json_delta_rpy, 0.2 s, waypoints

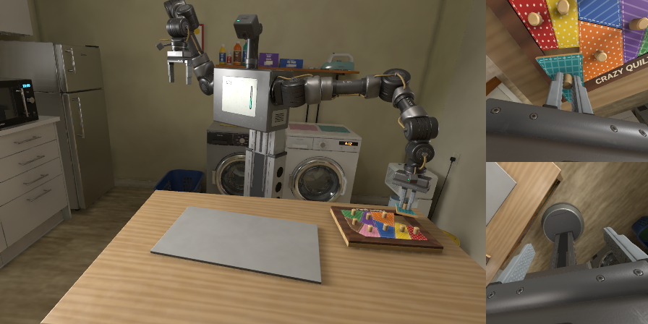R 360 -139 473, 0 0 -100, 0 -100 0, 110. L 21 749 88, 0 0 -100, -6 -100 0, 14. Base. Camera 1127 900 543, -72 -62 -32, -66 75 5

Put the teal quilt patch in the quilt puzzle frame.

{"right": {"position": {"x": 0.5, "y": -0.5, "z": -0.1}}, "left": {"position": {"x": -0.8, "y": 1.3, "z": -5.4}, "rotation": {"roll": -0.1, "pitch": 0.2, "yaw": -0.9}, "grip": 0.00}}
